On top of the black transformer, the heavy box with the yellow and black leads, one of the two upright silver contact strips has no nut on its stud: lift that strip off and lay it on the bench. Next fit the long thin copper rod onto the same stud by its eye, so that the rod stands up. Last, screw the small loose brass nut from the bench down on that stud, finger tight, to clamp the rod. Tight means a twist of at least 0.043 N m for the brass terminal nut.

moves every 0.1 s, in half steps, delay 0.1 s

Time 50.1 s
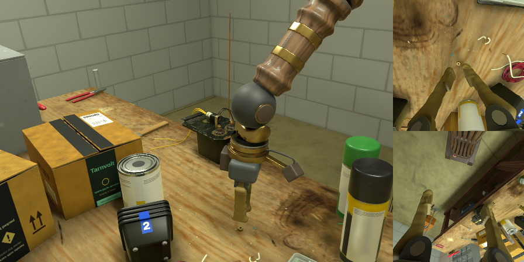C525 R594525512500600501464501407100e642465571 L518609389491600503469500405016e580500403

L504504499
hold
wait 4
L504496501
hold
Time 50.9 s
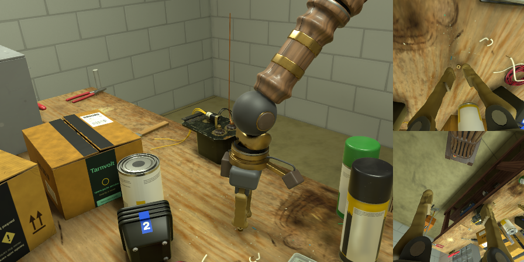C525 R594525512500600501464501407100e642465571 L518611388490599503469500405016e579502403

hold
hold
hold
L506510496500500500497
L504524495
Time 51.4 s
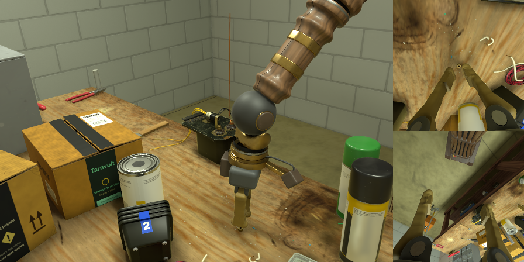C525 R594525512500600501464501407100e642465571 L518611389490599503469500405016e579502403

L506530496
L505526497
hold
hold
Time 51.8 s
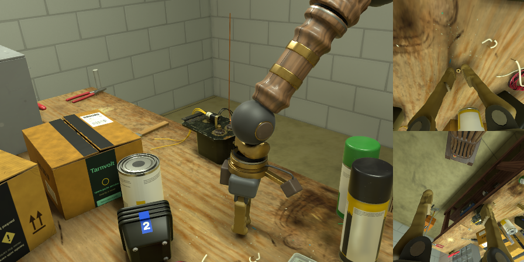C525 R594525512500600501464501407100e642465571 L517615388491600503469500405013e578507403

L505498497
hold
hold
hold
L505498497
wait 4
L505498497501500503495
hold
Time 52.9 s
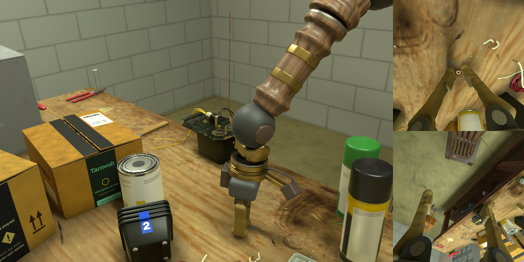C525 R594525512500600501464501407100e642465571 L517616388490599503469500405013e578508403

L505500497499500502495
hold
hold
hold
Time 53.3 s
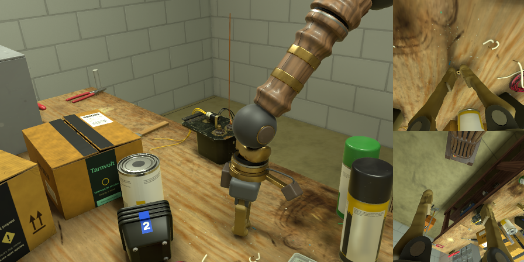C525 R594525512500600501464501407100e642465571 L517616388490599503469500405008e578508402

L506490500
L506480500
L504464499
L505452497
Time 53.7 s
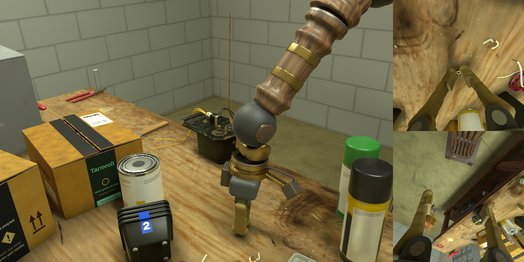C525 R594525512500600501464501407100e642465571 L517616388490599503469500405008e579507402

L505458497
hold
hold
hold
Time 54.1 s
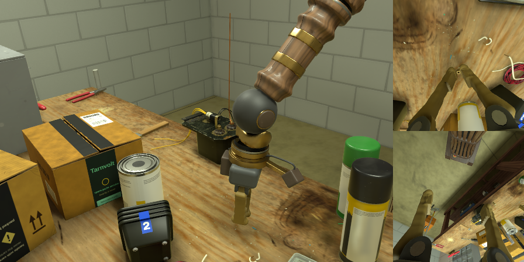C525 R594525512500600501464501407100e642465571 L517610388489599503469500405008e579502402

hold
L506472506
L507446517
L508416539501506503500
L514404559503514503500
